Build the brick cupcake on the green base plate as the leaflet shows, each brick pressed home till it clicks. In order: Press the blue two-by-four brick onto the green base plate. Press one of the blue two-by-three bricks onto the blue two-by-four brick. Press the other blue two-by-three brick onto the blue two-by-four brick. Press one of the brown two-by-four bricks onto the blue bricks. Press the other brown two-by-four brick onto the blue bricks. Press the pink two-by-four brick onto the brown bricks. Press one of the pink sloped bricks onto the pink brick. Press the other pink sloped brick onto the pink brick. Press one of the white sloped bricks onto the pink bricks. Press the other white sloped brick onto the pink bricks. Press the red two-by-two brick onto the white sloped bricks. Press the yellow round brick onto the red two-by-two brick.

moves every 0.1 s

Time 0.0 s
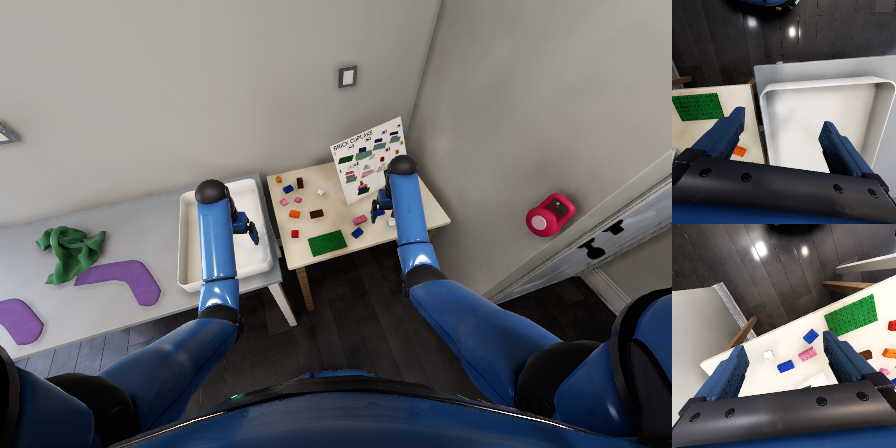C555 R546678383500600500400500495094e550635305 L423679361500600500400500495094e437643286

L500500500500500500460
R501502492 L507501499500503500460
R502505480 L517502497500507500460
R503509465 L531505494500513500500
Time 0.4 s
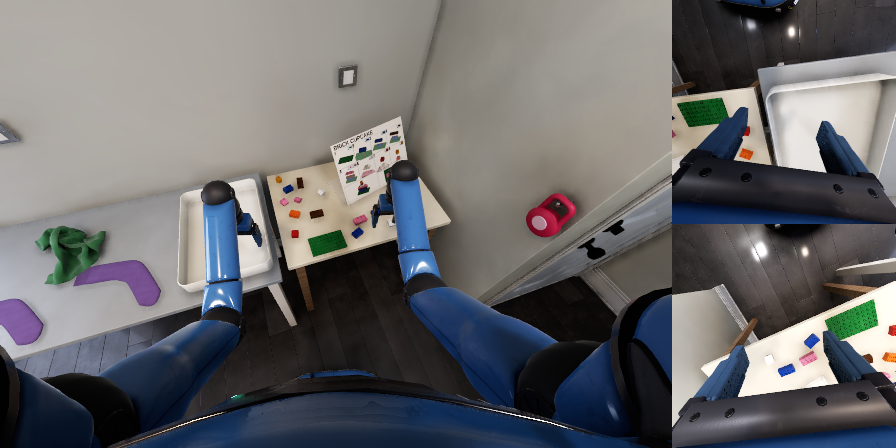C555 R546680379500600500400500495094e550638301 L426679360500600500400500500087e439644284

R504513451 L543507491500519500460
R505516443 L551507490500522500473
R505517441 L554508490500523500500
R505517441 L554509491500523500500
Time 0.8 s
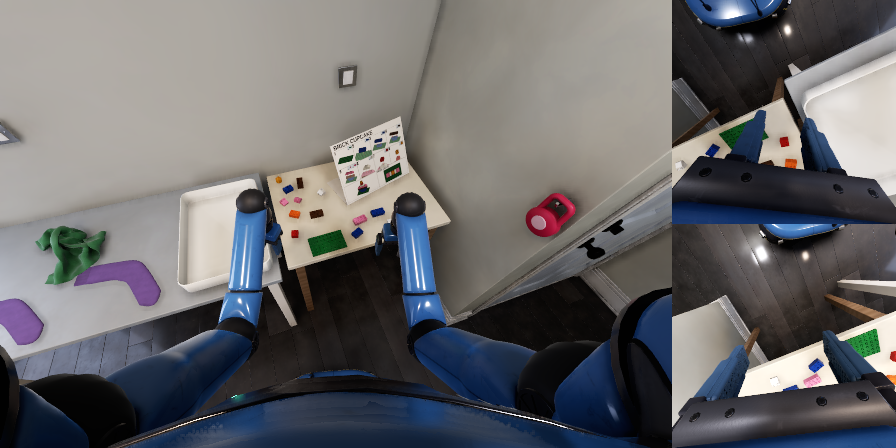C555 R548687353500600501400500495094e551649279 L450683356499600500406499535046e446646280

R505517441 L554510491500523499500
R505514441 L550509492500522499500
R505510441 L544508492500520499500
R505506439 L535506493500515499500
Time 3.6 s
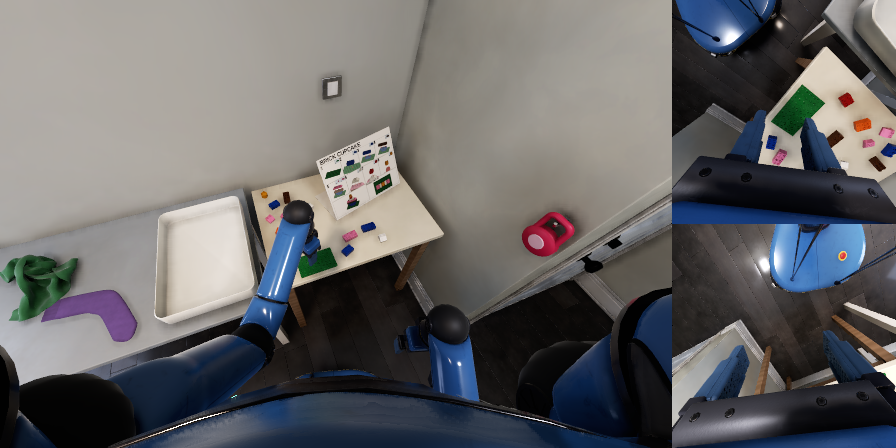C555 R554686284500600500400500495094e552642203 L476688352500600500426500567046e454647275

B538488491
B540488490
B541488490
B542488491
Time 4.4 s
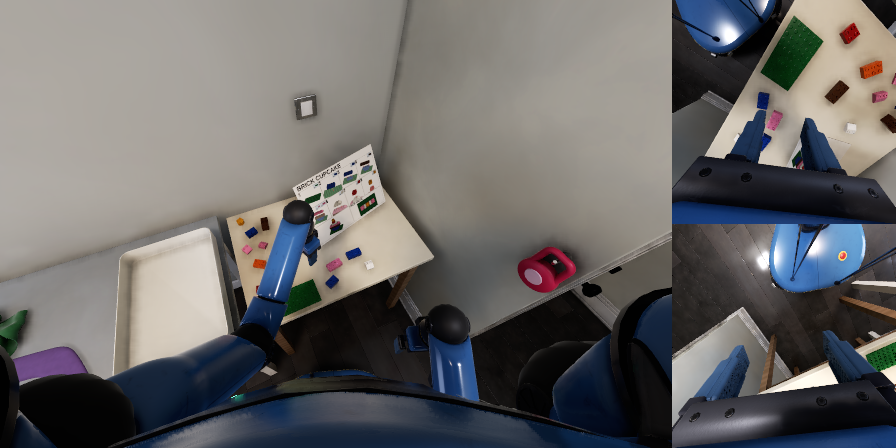C555 R554686284500600500400500495094e553642205 L476688352500600500426500567046e455647277

B541488490
B540488491
B537489491
B535490492
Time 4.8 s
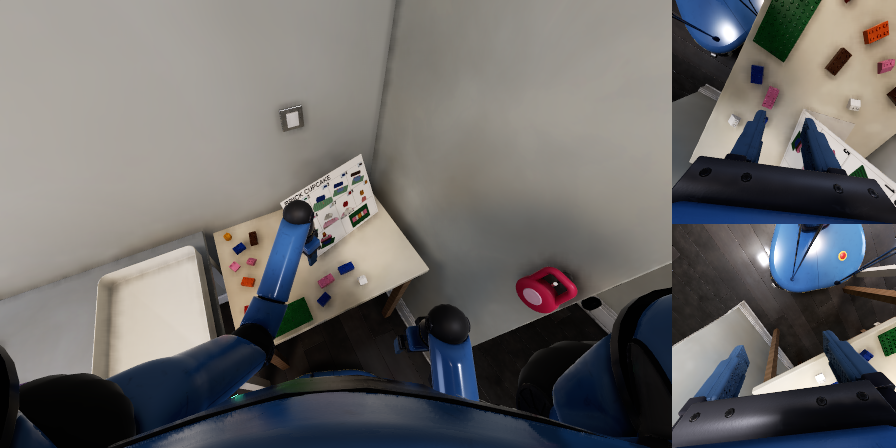C555 R553686283500600500400500495094e552642205 L476688351500600500426500567046e455647276

B534491492
B531491493
B528491493
R500500499 B525492494
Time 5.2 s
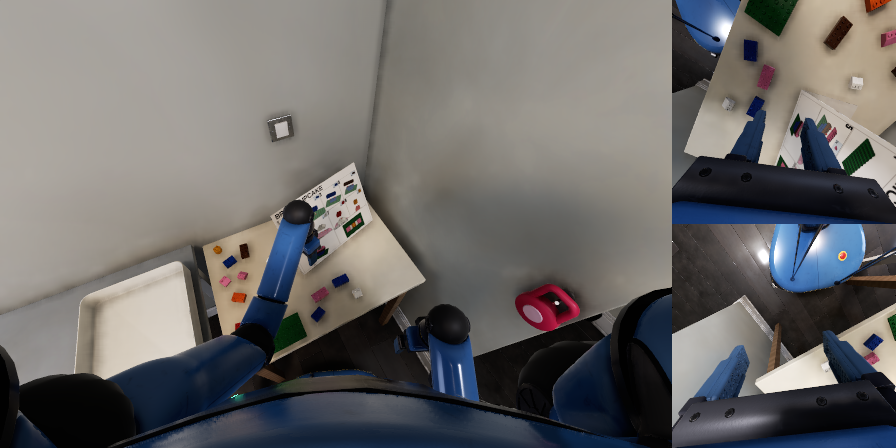C555 R554686284500600500400500495094e552642203 L476688352500600500426500567046e455647275

B521494495
B518495496
B515496497
B511497498
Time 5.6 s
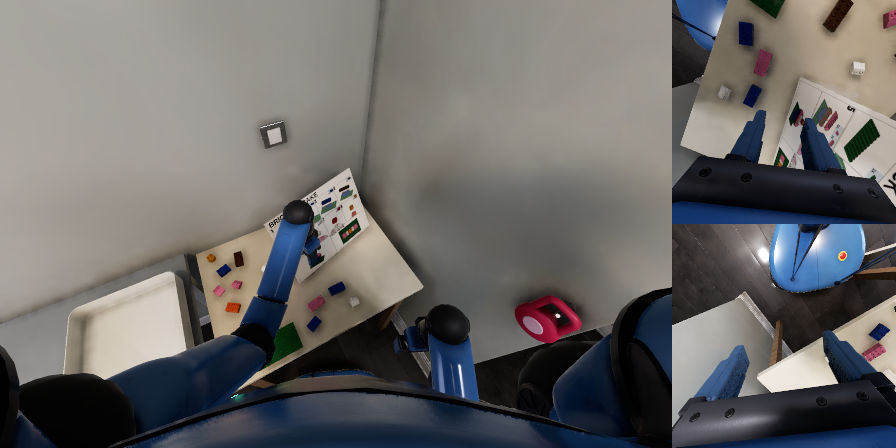C555 R553686283500600500400500495094e552642204 L476688351500600500426500567046e455647276

B507498498
hold
hold
hold
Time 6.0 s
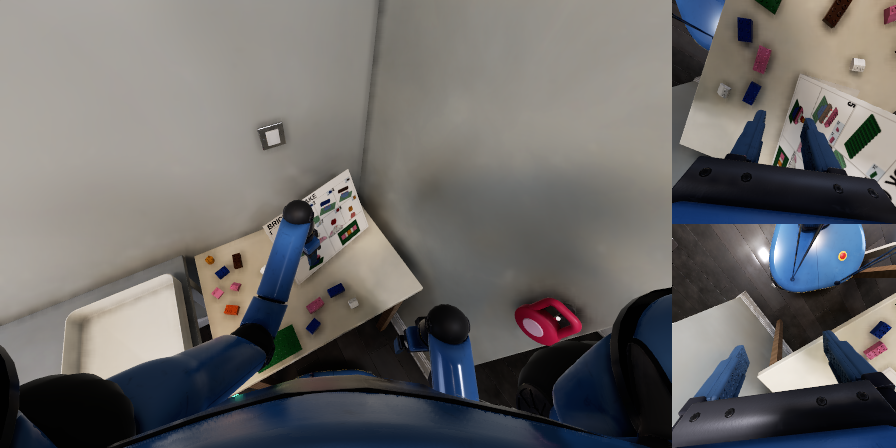C555 R553686283500600500400500495094e552642205 L476688351500600500426500567046e455647276

hold
hold
hold
hold
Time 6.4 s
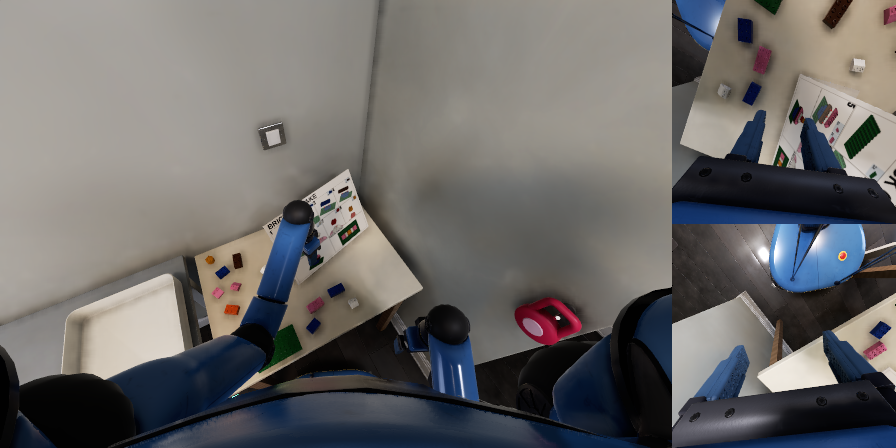C555 R553686284500600500400500495094e553642205 L476688352500600500426500567046e455647277

R500503500 L500503500
R500509499e500509500 L500508499e500509500
R500516499e500518500 L500515499e500518500
R500521500e500522500 L500522500e500522500
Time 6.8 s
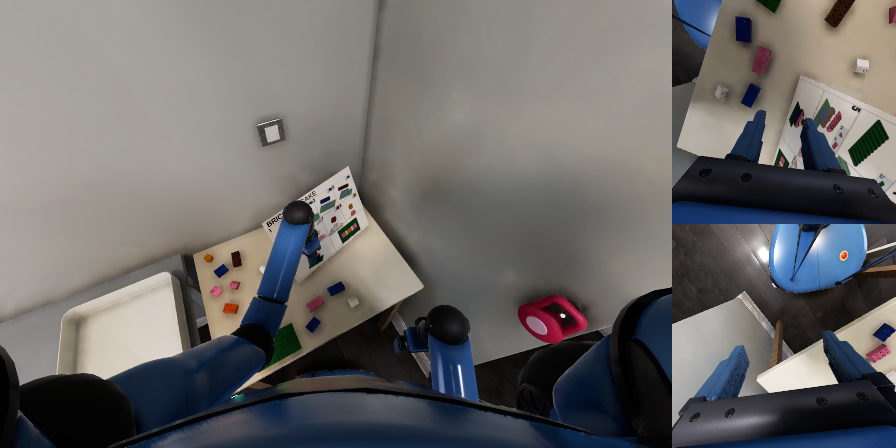C555 R553687284500600500400500495094e553641205 L476688352500600500426500567046e455646277

R500525501e500521499 L500526501e500521499
R500524501e500520500 L500524500e500521499
R500522500e500520500 L500522500e500520499
R500520499e500520500 L500520500e500520500
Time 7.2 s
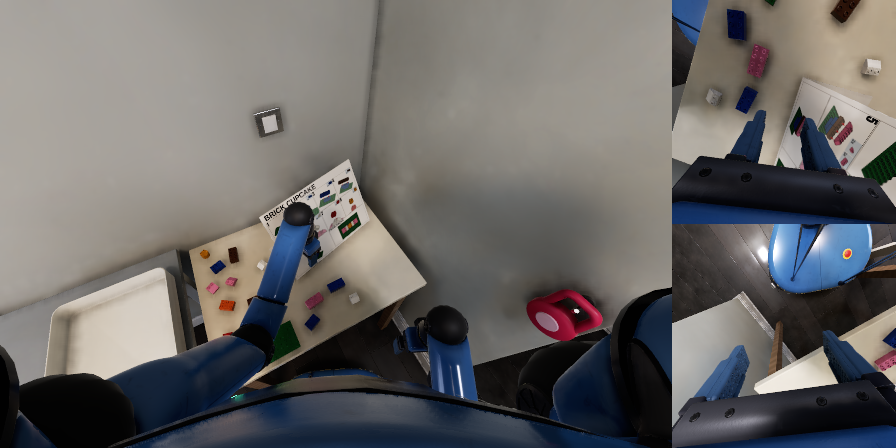C555 R553688284500600500400500495094e552641205 L476690352500600500426500567046e455646276

R500519499e500520500 L500519500e500520500
R500518500e500520500 L500518500e500520500
R500519500e500520500 L500518500e500520500
R500520500e500520500 L500519500e500520500
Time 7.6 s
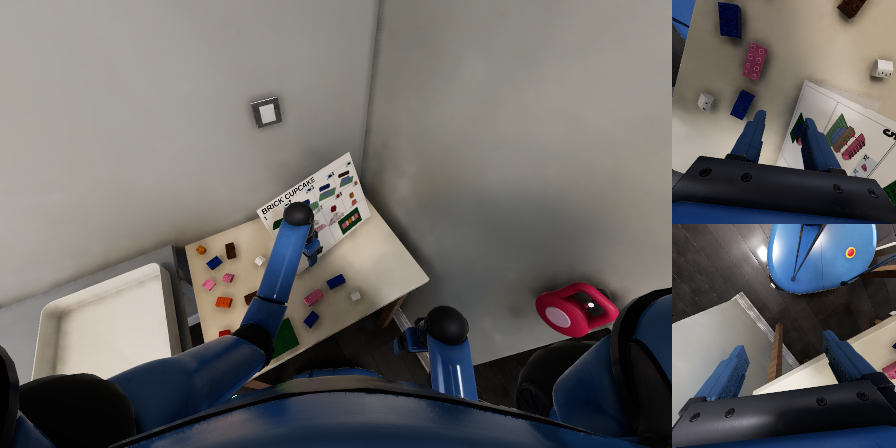C555 R553688284500600500400500495094e553642205 L476690352500600500426500567046e455647277

R500520500e500520500 L500520500e500520500
R500517500e500520501 L500517500e500520500
R500510500e500518501 L500511500e500517501
hold
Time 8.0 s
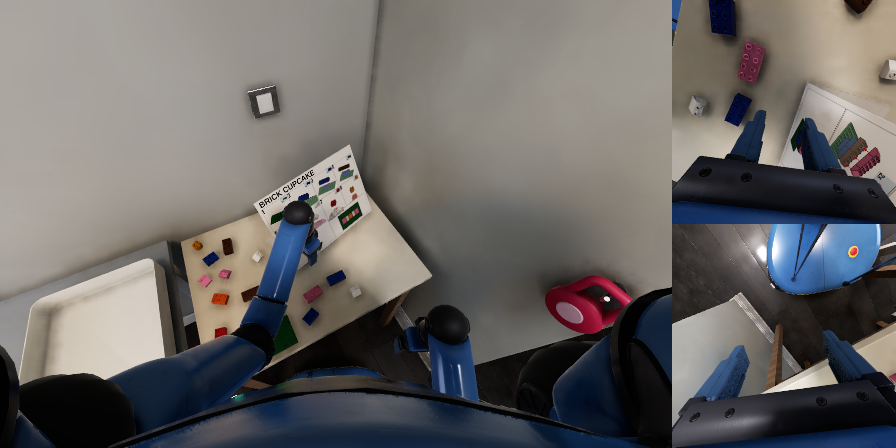C555 R553686284500600500400500495094e552641205 L476688352500600500426500567046e455646277

hold
hold
hold
L500500499
L503502499500501500500
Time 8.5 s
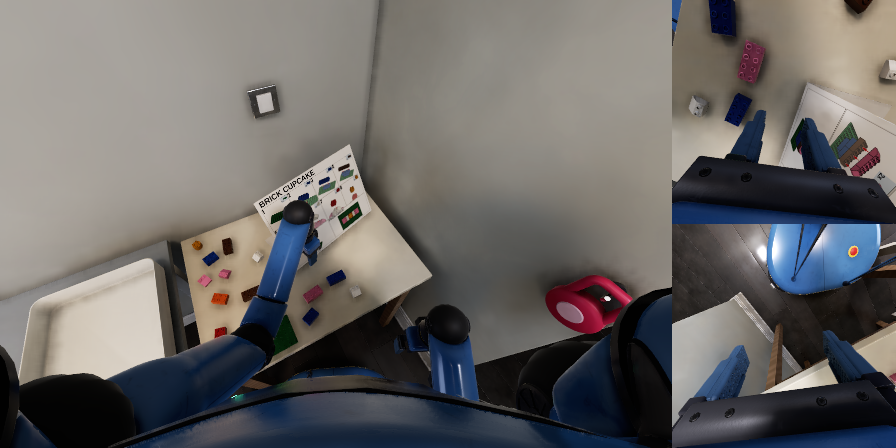C555 R553686284500600500400500495094e552642205 L476688352500600500426500567046e455647277

L512507497500505500500
L523513494500509500500
L535519491500513500500
L541523490500515500500
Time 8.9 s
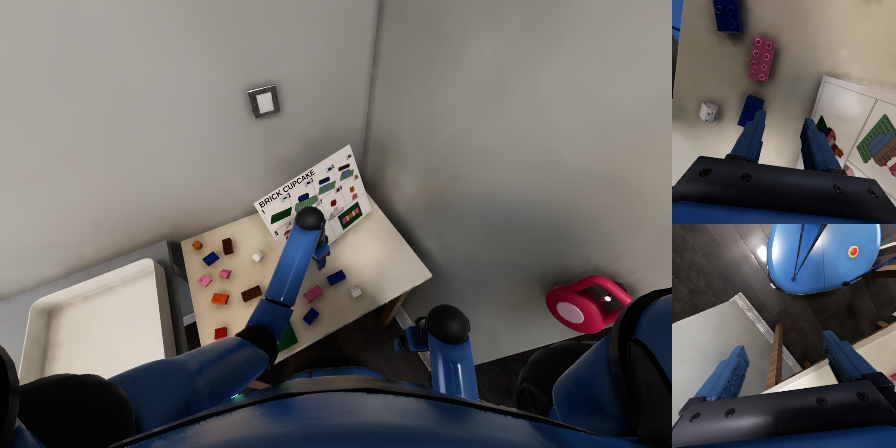C555 R553686284500600500400500495094e553642205 L486694349500600500435500576046e458647276

L540526491500516500500
L533526492500514499500
L521522495500510499500
L510516498500506499500
